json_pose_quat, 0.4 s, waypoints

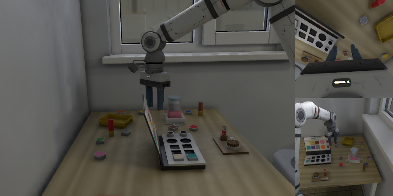R 567 -147 122, -1 1 -100, 72 -70 -1, 44. Base. Camera 507 719 377, 10 -96 -25, -100 -9 -2
{"arm": {"position": [0.567, -0.147, 0.122], "rotation": [0.004, -0.921, -0.389, 0.002], "gripper": 0.044}, "base": [0.000, 0.000, 0.000]}

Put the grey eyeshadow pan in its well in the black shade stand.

{"arm": {"position": [0.642, -0.180, 0.080], "rotation": [-0.002, -0.857, -0.516, 0.001]}, "base": [0.001, 0.000, 0.000]}
